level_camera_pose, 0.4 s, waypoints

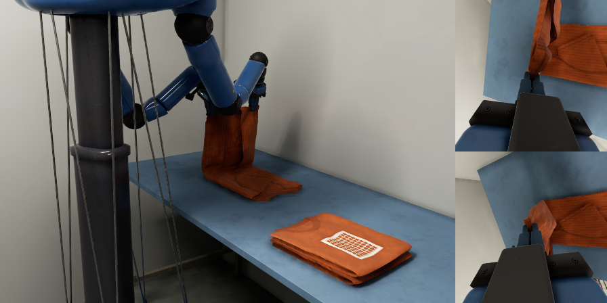R 115 340 2011, -6 93 37, 54 34 -77, 7. L -65 340 1885, 12 87 48, 54 34 -77, 7. Base. Camera 1435, 0 26 97, 100 -1 0
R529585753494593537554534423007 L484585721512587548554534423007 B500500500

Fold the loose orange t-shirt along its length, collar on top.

R526585757494593537554535423006 L481585725512587548554535423005 B491485500
